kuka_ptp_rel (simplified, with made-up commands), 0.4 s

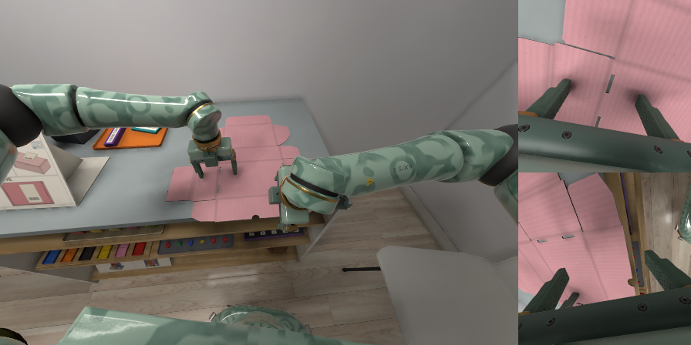R joints 97 23 -97 130 -155 102 -22, 409 -27 49, 36 15 -92, -92 -13 -38, 110. L joints 105 37 -108 101 -116 88 -129, 512 170 15, 0 0 -100, 22 -98 0, 95. Torso joints 239. Base. Head 6 52. Camera 183 7 446, 62 6 -78, 10 -100 0

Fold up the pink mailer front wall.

R: PTP_REL {A1 -1.57, A2 1.10, A3 -0.78, A4 -2.32, A5 -0.34, A6 -3.35, A7 -2.48}
L: GRIP(95.0)
